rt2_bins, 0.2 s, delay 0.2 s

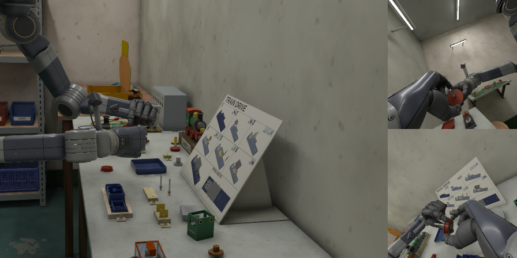R 492 4 218, -34 93 -17, 94 34 0, 23, tips 15 20 125, 15 73 126, 6 43 74, -10 40 66, -22 39 59. L 490 20 224, 2 -88 -47, -17 46 -87, 23, tips 16 -20 124, 15 -72 125, 6 -45 66, -10 -42 58, -21 -41 53. Base. Camera 850 -1198 517, -15 96 -22, 99 16 5

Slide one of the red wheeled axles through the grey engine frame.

0 128 128 128 128 128 128 237 128 130 128 128 126 128 128 128 127 128 128 127 128 128 127 128 128 128 128 128 128 233 128 128 128 128 128 128 128 128 128 128 128 128 128 128 128 128 128 128
